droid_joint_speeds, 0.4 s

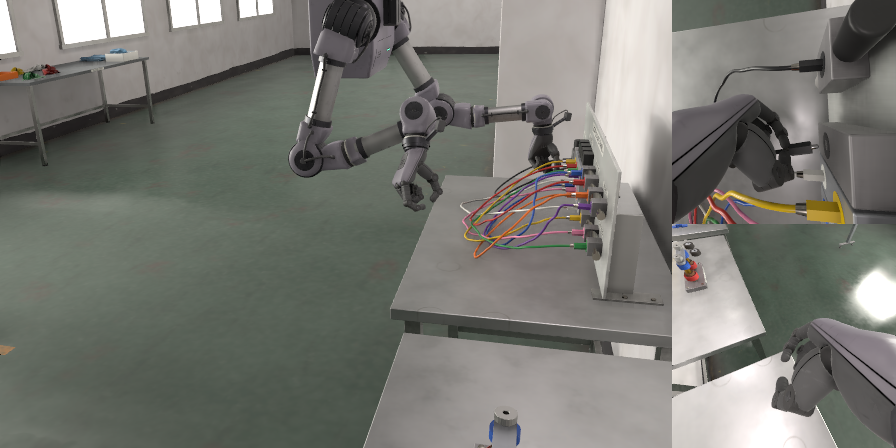R joints -23 5 136 -26 -110 138, 268 -391 217, 53 -9 -84, -64 -69 -33, 12, tips 15 28 108, 23 65 109, 5 43 74, -11 40 66, -27 38 60. L joints 24 5 72 6 -89 122, 577 308 105, 43 -51 -75, 35 -66 66, 0, tips 15 -32 108, 21 -47 110, 5 -45 63, -12 -42 56, -28 -39 51. Torso joints 643. Base. Camera 460 -1792 710, -27 90 -35, 96 27 -4

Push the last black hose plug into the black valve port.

[0.01, 0.00, 0.00, 0.00, 0.00, 0.00, 0.88, 0.000, 0.000, 0.000, 0.000, 0.000, 0.000, 0.000, 0.000, 0.000, 0.000, 0.000, 0.000, 0.000, 0.000, 0.000, 0.11, 0.00, -0.14, 0.00, 0.04, -0.01, 1.00, 0.000, 0.000, 0.000, 0.000, 0.000, 0.000, 0.000, 0.000, 0.000, 0.000, 0.000, 0.000, 0.000, 0.000, 0.000, 0.000, 0.000, 0.000, 0.000]
